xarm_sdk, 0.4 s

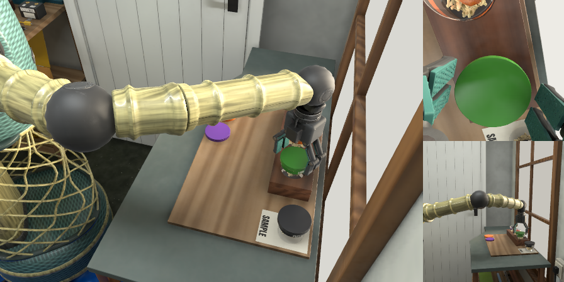R 773 -676 911, 1 0 -100, 31 -95 0, 89. Camera 301 -1176 1631, 29 64 -71, 91 -41 1
arm.set_servo_cartesian([773.0, -675.5, 911.5, -180.0, -0.4, 17.9])
arm.set_gripper_position(677)

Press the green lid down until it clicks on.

arm.set_servo_cartesian([772.9, -675.4, 927.1, -180.0, -0.4, 17.9])
